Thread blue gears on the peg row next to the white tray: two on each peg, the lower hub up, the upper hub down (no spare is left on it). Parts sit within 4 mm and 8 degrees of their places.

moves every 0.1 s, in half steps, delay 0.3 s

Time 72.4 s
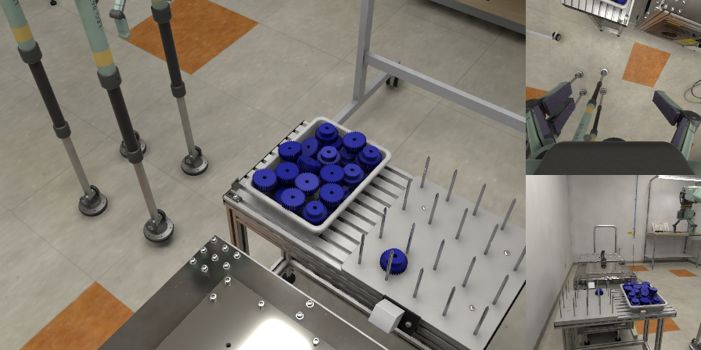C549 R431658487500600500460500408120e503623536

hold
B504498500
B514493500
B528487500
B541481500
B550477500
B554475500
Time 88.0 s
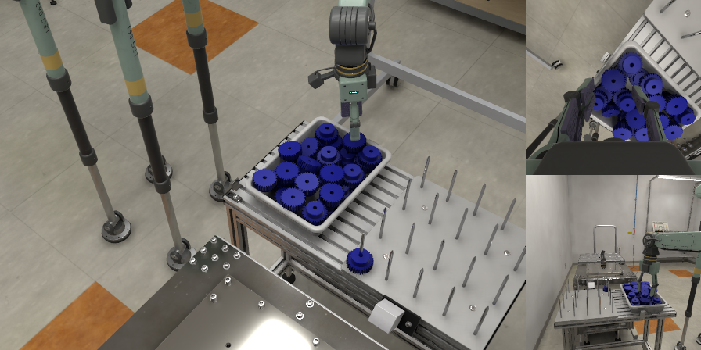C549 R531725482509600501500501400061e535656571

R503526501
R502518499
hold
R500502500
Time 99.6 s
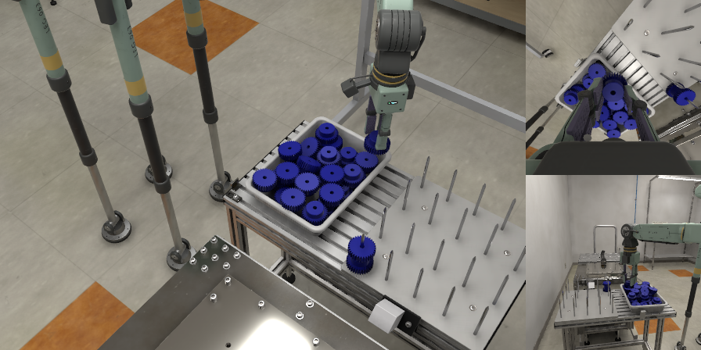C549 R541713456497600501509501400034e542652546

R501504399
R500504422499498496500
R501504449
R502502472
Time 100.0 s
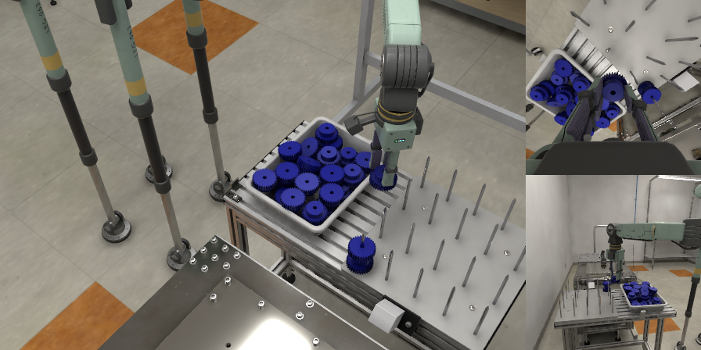C549 R541713433499600501512501401034e542651523

R502502487
R501500496
R499500498
hold
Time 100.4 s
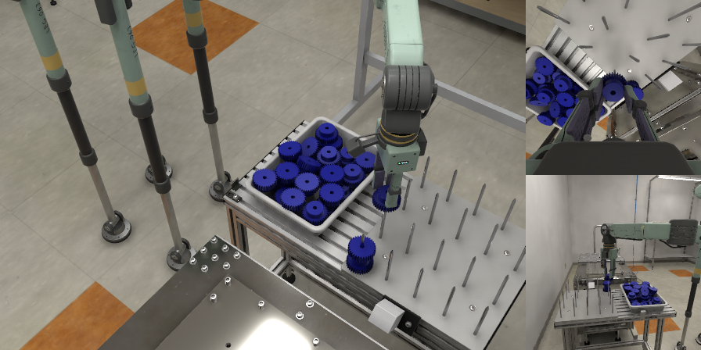C549 R541714425500600500512500401034e540652516

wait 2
R500508500
R499518498501498502500
R499522498
R499520498
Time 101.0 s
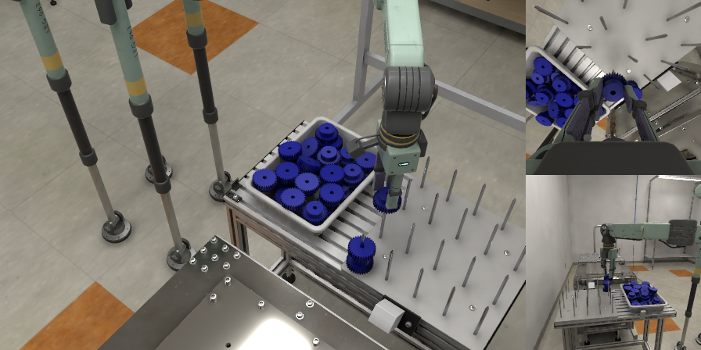C549 R541714425500600500512500401034e540652515

R500522500
R500528500
R500542500
R500556500e502538499
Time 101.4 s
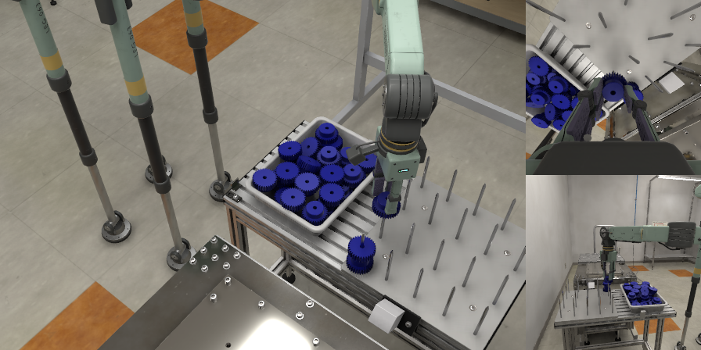C549 R541718425500600501513501401034e540654515

R500568500e500542500
R500568500
R500556500
R500548500
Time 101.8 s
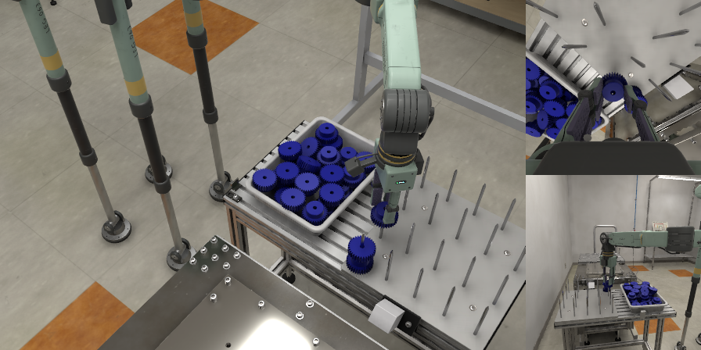C549 R541728425499600501513501401034e541661514

R500534500
R500520500
R500508500
hold
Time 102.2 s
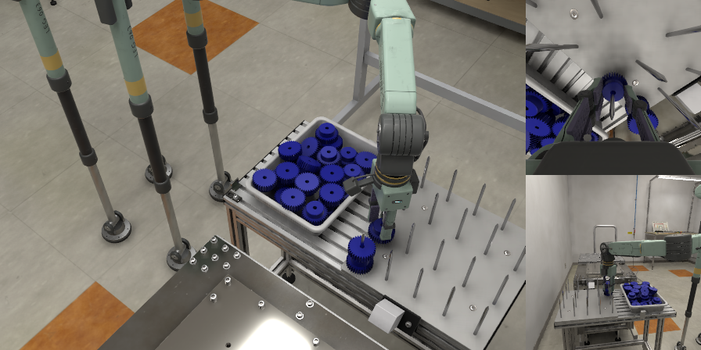C549 R541740425499600501513501401034e540666514

hold
R500502500500500500511
hold
hold
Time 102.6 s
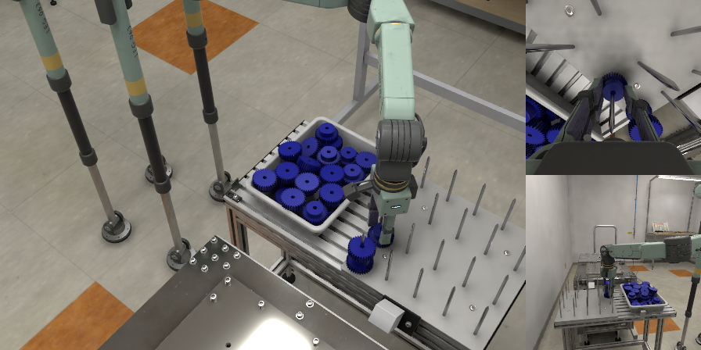C549 R541742425500600501513501401034e540667514

hold
R500490500
R500476500
R500452500
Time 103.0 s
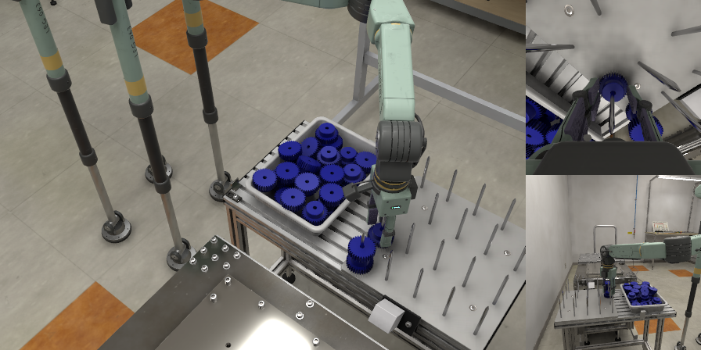C549 R541742425500600501513501401045e540667514

R501426502
R493412504
R480412510
R455434523501500502500
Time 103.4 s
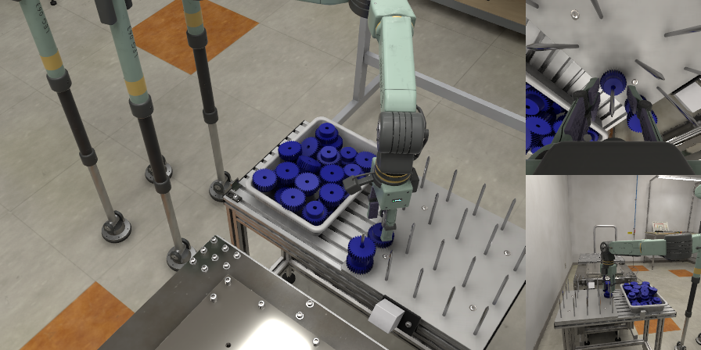C549 R541732425500600500513500401045e541662515

R429470539
R411498549503500503516
R403508552
R403508552501500504500
